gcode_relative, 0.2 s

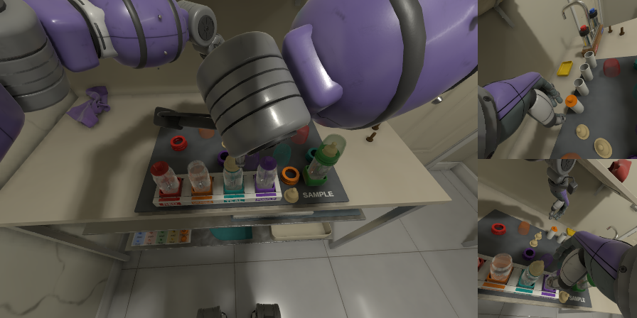R 397 -25 213, 4 3 -100, 97 -25 3, 42, tips 15 19 125, 24 75 126, 7 76 125, -10 40 66. L 672 -16 171, -1 0 -100, -74 67 1, 23, tips 15 -28 124, 23 -66 125, 6 -66 125, -10 -40 66. Base. Head -3 53. Camera 167 -4 487, 61 -3 -80, -5 -100 0

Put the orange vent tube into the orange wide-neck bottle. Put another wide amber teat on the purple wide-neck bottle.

T1 G91 G1 X-4.3 Y-50.0 Z-27.7 A-0.1 B0.9 C-10.2 S41.9
T2 G91 G1 X13.9 Y-26.6 Z-22.7 A0.1 B0.3 C3.7 S23.5
